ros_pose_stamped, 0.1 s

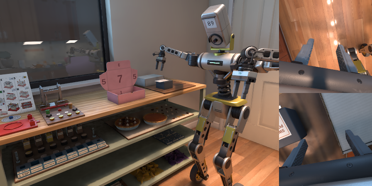R 19 -683 174, 22 -6 -97, -16 -99 3, 84. L 375 314 175, 27 0 -96, -41 -91 -11, 51. Base. Camera 1276 754 453, -55 -79 -27, -81 58 -4
right_pose: {position: {x: 0.0191, y: -0.6831, z: 0.1744}, orientation: {x: 0.990, y: -0.079, z: 0.115, w: 0.023}}
right_gripper: {position: 0.0839}
left_pose: {position: {x: 0.3748, y: 0.3142, z: 0.1753}, orientation: {x: -0.967, y: 0.213, z: -0.132, w: 0.030}}
left_gripper: {position: 0.0505}
base: {forward: 0.0000, left: 0.0000, turn_left: 0.000}

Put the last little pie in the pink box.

right_pose: {position: {x: -0.0392, y: -0.7079, z: 0.1570}, orientation: {x: 0.986, y: -0.122, z: 0.111, w: 0.022}}
left_pose: {position: {x: 0.3748, y: 0.3141, z: 0.1744}, orientation: {x: -0.967, y: 0.213, z: -0.132, w: 0.030}}
base: {forward: 0.0002, left: 0.0000, turn_left: 0.000}
